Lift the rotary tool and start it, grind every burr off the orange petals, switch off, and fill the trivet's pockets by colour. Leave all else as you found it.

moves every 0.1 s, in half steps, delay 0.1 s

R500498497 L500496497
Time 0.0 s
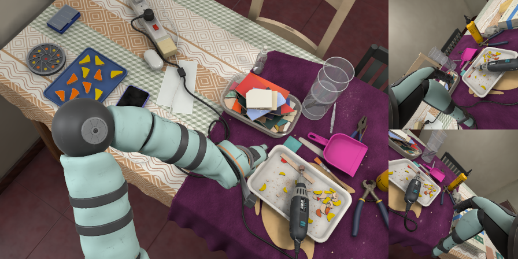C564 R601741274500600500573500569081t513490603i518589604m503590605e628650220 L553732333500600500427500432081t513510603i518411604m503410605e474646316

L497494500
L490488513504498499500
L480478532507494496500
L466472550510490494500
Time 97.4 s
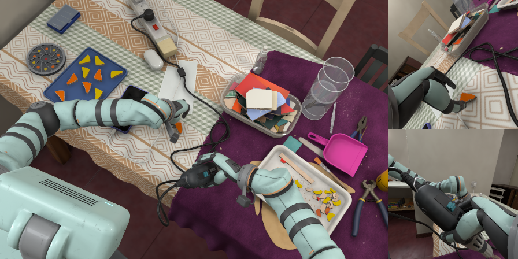C564 R525750336429569487461477589027t512514605i518557607m502552606e579697256 L513781389500600500436500423015t513480604i513442605m505464562e424752372

L499504498t499502500i499498500m500499501
L499514498
L499518498
L499520498
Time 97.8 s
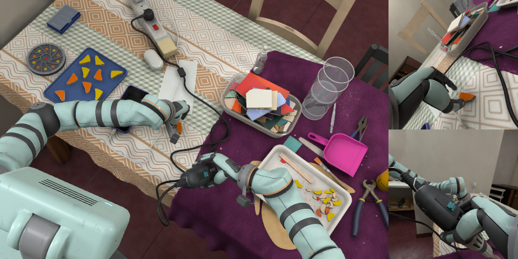C564 R525750336429569487461477589027t512514605i518557607m502552606e579697256 L513783389500600500436500423016t513480604i513441605m505463562e424753371

L499516498
L499510498
hold
hold
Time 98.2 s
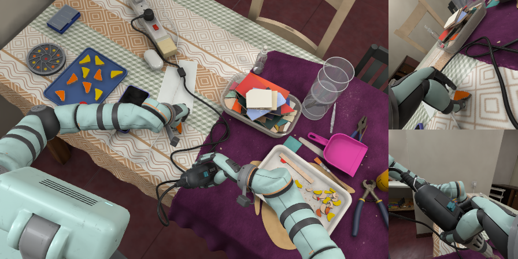C564 R525750336429569487461477589027t512514605i518557607m502552606e579697256 L513787389500600500436500423017t512481604i513440605m505463563e424754371

hold
Lt500496500i500504500
hold
Lt500496500i500504500
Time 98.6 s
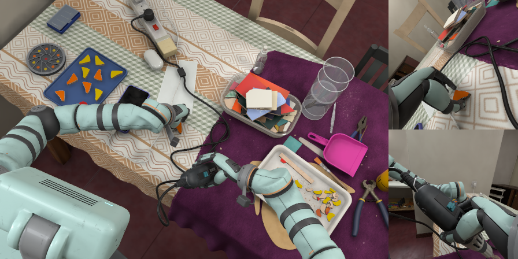C564 R525750336429569487461477589027t512514605i518557607m502552606e579697256 L513787389500600500436500423016t512480604i513441605m505463563e424754371

Lt500497500i500504500
Lt500497500i500504500
Lt500498500i500502500m500500499
Li501503499m500500498
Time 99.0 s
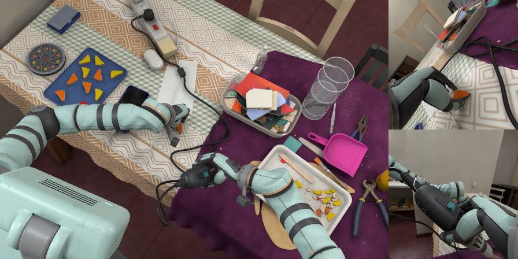C564 R525750336429569487461477589027t512514605i518557607m502552606e579697256 L513787389500600500436500423011t512477604i512445605m505463562e424754371

Lt501495499i501505499m500500497
hold
Li500504499m500500497
hold
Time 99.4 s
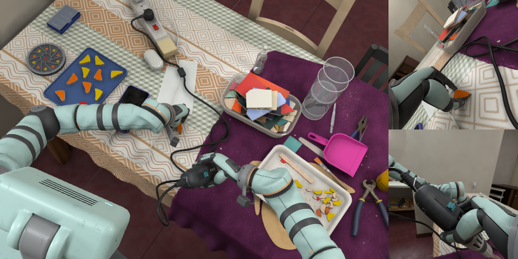C564 R525750336429569487461477589027t512514605i518557607m502552606e579697256 L513787389500600500436500423010t513477604i513445605m505463560e424754371

hold
hold
hold
hold
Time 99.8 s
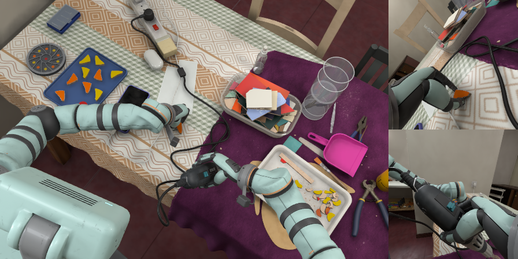C564 R525750336429569487461477589027t512514605i518557607m502552606e579697256 L513787389500600500436500423010t513477604i513445605m505463558e424754371

L497496497500504500500
L499494496500512500500
L500494494500528500500
L501494492500542500500
